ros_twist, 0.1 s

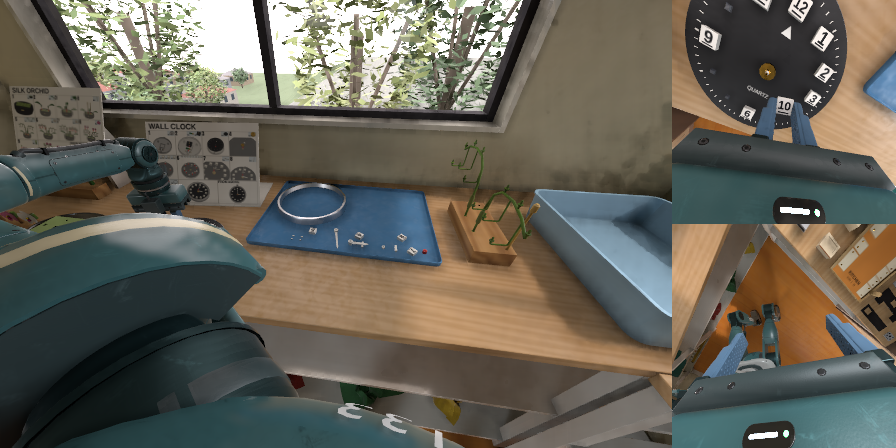R 349 -312 404, 0 0 -100, 0 -100 0, 110. L 127 701 99, 0 0 -100, 78 -62 0, 21. Base. Head 45 38. Camera 90 61 491, 56 56 -62, 71 -71 0

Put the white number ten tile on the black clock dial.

right_twist: {linear: {x: 0.000, y: 0.000, z: 0.000}, angular: {x: 0.00, y: 0.00, z: 0.00}}
right_gripper: {position: 0.110}
left_twist: {linear: {x: -0.009, y: 0.104, z: 0.020}, angular: {x: 0.19, y: -0.18, z: -0.26}}
left_gripper: {position: 0.010}
cmd_vel: {linear: {x: 0.000, y: 0.000}, angular: {z: 0.00}}
head: {pan: 0.00, tilt: 0.00}
